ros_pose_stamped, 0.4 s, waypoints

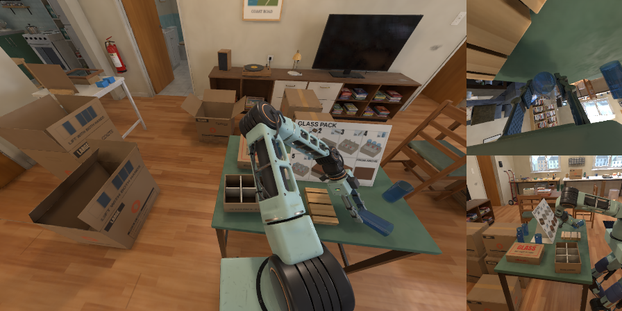R 268 -394 44, -53 -53 -66, 71 -70 -1, 52. Base. Camera 1 133 667, 70 -2 -72, -3 -100 0
pose: {position: {x: 0.2678, y: -0.3941, z: 0.0442}, orientation: {x: 0.838, y: 0.354, z: -0.384, w: 0.155}}
gripper: {position: 0.0519}
base: {forward: 0.0000, left: 0.0000, turn_left: 0.000}

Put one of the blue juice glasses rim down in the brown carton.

pose: {position: {x: 0.2729, y: -0.3609, z: 0.1157}, orientation: {x: 0.840, y: 0.420, z: -0.335, w: 0.069}}
gripper: {position: 0.0397}
